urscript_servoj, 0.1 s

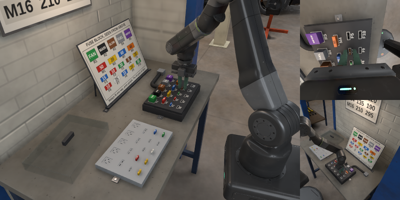R joints 39 41 90 0 49 -119, 396 -358 41, 0 0 -100, -98 18 0, 17. Torso joints 500. Base. Camera 279 631 653, 23 -79 -58, -96 -27 -1
servoj([0.6832, 0.7147, 1.5655, 0.0005, 0.8561, -2.0720])
rq_move(216)
set_torso([0.500])
set_base([0.000, 0.000, 0.0000])

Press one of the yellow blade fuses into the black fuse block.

servoj([0.6750, 0.6965, 1.5735, 0.0015, 0.8666, -2.0640])
set_base([0.000, 0.000, -0.0001])
